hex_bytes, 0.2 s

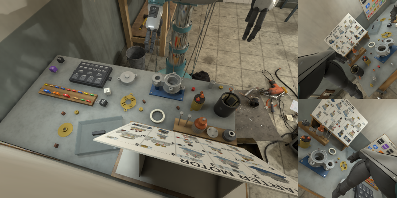R 11 420 551, 0 100 0, -35 0 -94, 96, tips 15 -12 123, 21 106 124, 4 106 125. L 349 332 501, 0 100 0, 35 0 94, 96, tips 15 12 123, 21 -106 124, 4 -106 125. Base. Camera 668, -3 85 52, 100 4 0

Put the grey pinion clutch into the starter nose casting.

800800800800800800000800800800800800800800800800800800800800800800000800800800800800800800800800A607388A8
